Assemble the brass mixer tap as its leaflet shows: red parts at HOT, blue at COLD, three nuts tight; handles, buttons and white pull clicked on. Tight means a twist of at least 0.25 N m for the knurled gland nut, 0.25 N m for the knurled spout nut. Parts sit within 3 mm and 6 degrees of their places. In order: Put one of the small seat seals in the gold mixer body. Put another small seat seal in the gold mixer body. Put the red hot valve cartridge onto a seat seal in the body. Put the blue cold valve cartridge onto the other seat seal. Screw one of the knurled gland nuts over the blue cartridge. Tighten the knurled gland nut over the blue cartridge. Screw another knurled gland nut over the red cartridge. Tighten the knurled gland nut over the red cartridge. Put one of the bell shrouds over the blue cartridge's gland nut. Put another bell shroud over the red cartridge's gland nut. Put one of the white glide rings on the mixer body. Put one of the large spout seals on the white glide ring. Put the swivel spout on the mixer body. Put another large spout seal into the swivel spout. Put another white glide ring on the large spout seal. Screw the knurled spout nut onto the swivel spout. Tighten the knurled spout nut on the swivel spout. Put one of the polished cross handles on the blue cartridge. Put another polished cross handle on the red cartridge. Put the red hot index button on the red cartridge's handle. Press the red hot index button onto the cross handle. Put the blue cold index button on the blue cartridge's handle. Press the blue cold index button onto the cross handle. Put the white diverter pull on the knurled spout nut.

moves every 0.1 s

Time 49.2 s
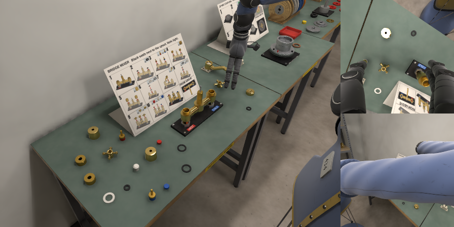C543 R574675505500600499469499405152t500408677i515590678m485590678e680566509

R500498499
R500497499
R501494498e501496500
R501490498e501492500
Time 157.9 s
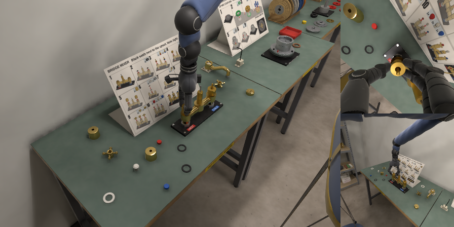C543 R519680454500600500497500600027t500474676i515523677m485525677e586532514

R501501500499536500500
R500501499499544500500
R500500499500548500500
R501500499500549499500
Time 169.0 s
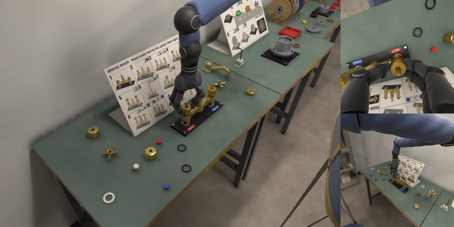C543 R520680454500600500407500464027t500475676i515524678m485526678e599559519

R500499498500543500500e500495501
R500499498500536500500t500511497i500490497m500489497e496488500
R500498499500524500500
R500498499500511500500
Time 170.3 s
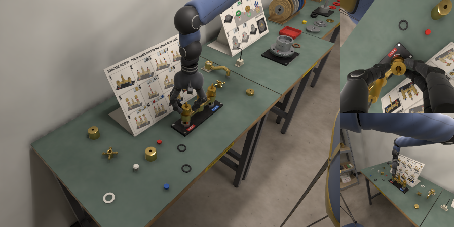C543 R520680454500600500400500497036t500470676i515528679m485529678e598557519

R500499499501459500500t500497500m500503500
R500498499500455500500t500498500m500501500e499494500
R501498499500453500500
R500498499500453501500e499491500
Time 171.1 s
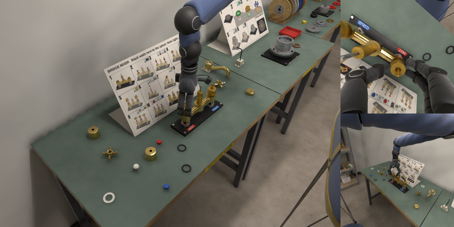C543 R520681455500600500488500401041t500468677i515532679m485531678e595550518

R499498499500453500500
R499498499500453501500
R500499498500452501500e497488499
R500498498501452500500
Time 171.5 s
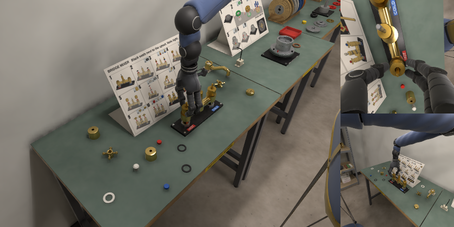C543 R519680455500600500557500418041t500468677i515532679m485531678e594546518

R499497498501453500500
R500499498500453500500
R500499499500453500500
R500498499500453501500e496489498
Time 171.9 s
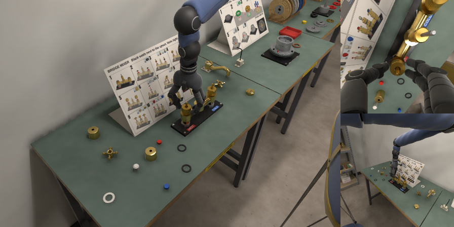C543 R519680455500600500597500476041t500468677i515532679m485531678e591543517

R500498498500452501500
R500498497501452500500
R500499497501453500500e495491498
R500499498500453501500
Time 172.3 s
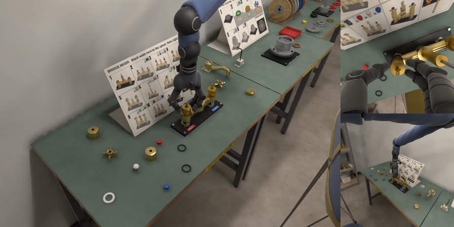C543 R519680454500600500589500546041t500468677i515532679m485531678e588538516

R501499498500452500500
R501498498500453500500e495490497
R500498498500453501500
R501498498501453500500
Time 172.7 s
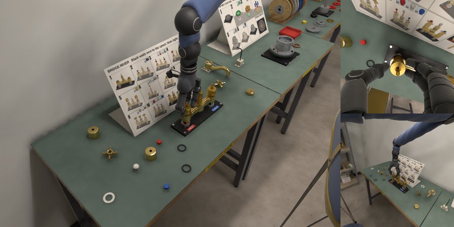C543 R519680454500600500535500594041t500468677i515532679m485531678e586533514

R501498498501453500500e495491497
R501499497500454500500e500497500
R501499498500459500500e505508503
R502499499500468500500
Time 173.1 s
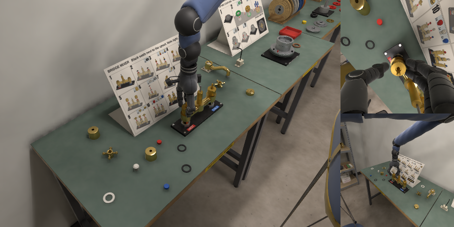C543 R519680454500600500471500596041t500468677i515532679m485531678e585532514

R501499499500483500500
hold
R500498498
hold
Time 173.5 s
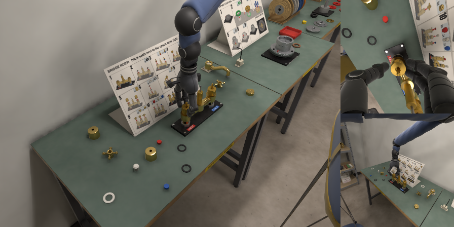C543 R519680454500600500463500593041t500468677i515532679m485531678e585532514

hold
Rt500502500i500496499m500498500
Rt500505500i500494499m500495500
hold
R501499499500501500500t500505500i500495500m500495500
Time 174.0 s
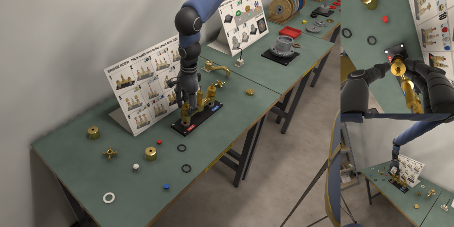C543 R519680454500600500463500593032t500472676i515527678m485527678e585532514

R501499499500503500500t500501500i500500501m500499500
R500498498500506500500t500507498i500496499m500495499
R500499498500516500500t500514495i500490497m500490497
R500499499500528500500t500518493i500486495m500486495
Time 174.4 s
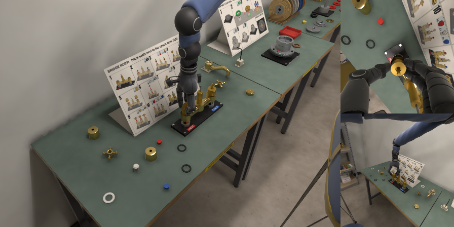C543 R519680454500600500481500598028t500475676i515525678m485526678e586533514

R500499499500538500500t500516494
R500498500500544500500t500517494i500487496m500486496e506511503
R501498500500546500500
R501498499500547500500
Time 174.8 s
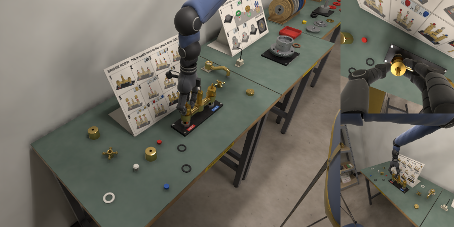C543 R519680454500600500545500589027t500475676i515524677m485525678e589538516

R501498500500547499500t500516494i500488496m500487496e504509502
R501499500500547499500m500488496
R501498499500547500500t500516495i500489497
R502498499500547500500t500515495m500489497e507511503
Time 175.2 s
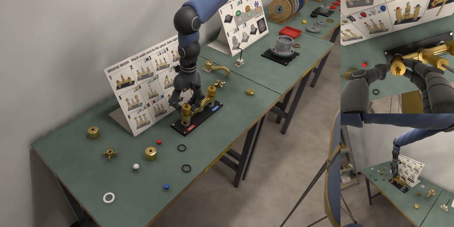C543 R519680454500600500593500537027t500474676i515524677m485525678e591542517

R502499499500547500500
R502499499500547500500i500490497e505508502
R502498499500547499500t500515495i500491497m500490497
R502499499500547499500t500514495
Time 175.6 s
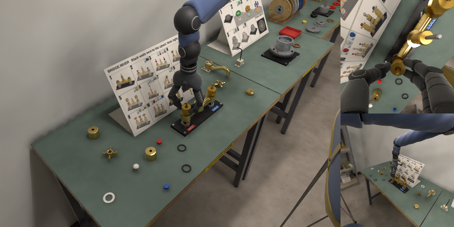C543 R519680455500600500594500467027t500474676i515523678m485524678e593545518

R502499499500547500500i500492497m500491497
R502498499500547500500e506509502
R502499499500547499500
R502499498500547499500e503508501
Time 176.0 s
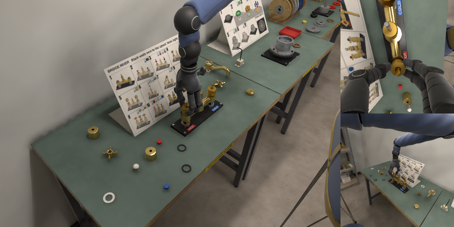C543 R519681455500600500549500413027t500474676i515523677m485525678e595550518

R502498498500547500500
R502498498500547500500
R502499498499547500500e505507501
R502499498499547500500
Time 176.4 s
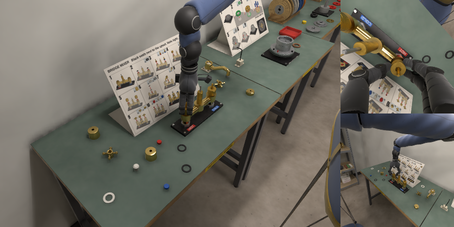C543 R520681455499600500480500402027t500475676i515524677m485525678e596553519

R502498498500547499500
R502498498500547499500t500514496i500490497m500489497
R501499498500547500500t500514495m500488496e504506501
R501499498500547500500
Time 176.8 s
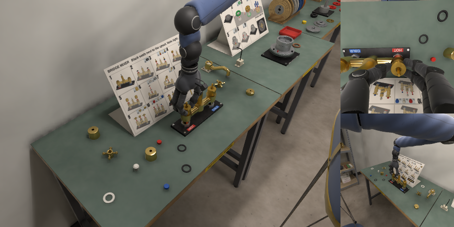C543 R520681454500600500421500439027t500475676i515524678m485526678e598556519

R500498498500547500500
R500498498500547500500
R500499498500543500500e499497500
R500499498500537500500e496488500
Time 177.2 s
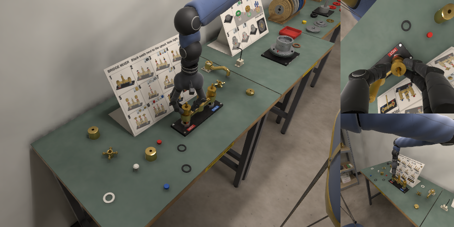C543 R520681454500600500400500502027t500475676i515524678m485526678e598558519

R500498499500524500500t500513496
R500498499500510500500
hold
hold
Rt500508498i500494498m500493498
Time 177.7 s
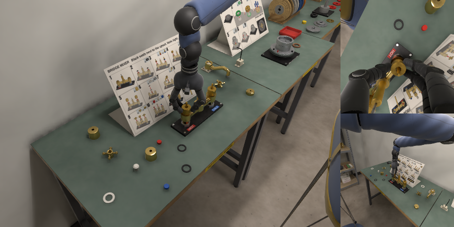C543 R520681454500600500402500518027t500475676i515524678m485525678e597556519

R500498499500499500500t500502500i500498500m500498500
R501499499500494500500t500499500i500501500m500501500
R501499499500488500500t500498500i500502500m500502500
R501499499500476500500t500497500i500503500m500503500e499494500
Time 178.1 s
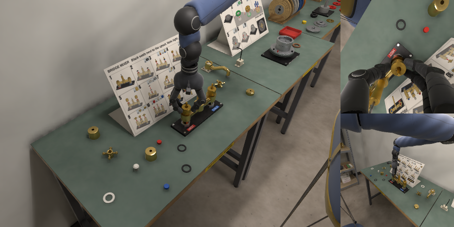C543 R520681454500600500400500508031t500473677i515526678m485527678e597556519

R501499499500464500500t500496500i500503500m500504500
R500498499501457501500i500503500
R500498499500454501500e500495500
R501498499500453500500t500499500i500502500
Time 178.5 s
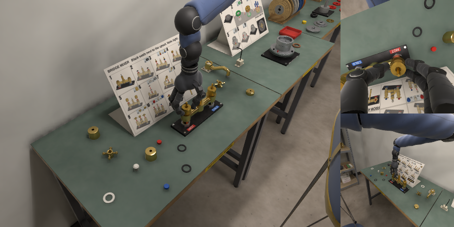C543 R520681454500600500414500449038t500469677i515530678m485531678e596553519

R500498499501453500500t500499500e496491499
R500498499501453500500t500499500
R500499499500453500500t500499500
R500499499500453500500e499493500
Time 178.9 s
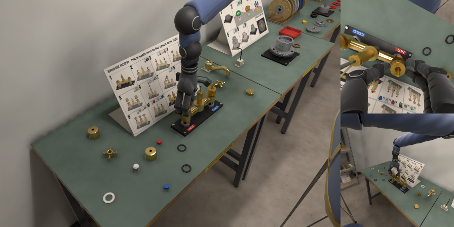C543 R520681454500600500469500405040t500468677i515531678m485531678e595550518

R500498499500452500500
R499498499500452500500
R500499499501453501500
R499498498501453501500e495490499
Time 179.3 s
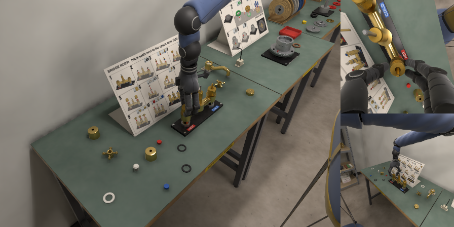C543 R520681455500600500540500408040t500468677i515531678m485531678e593546518

R499498498500453500500
R499499498500453500500e495489498
R501499499500453500500
R500498498500452501500
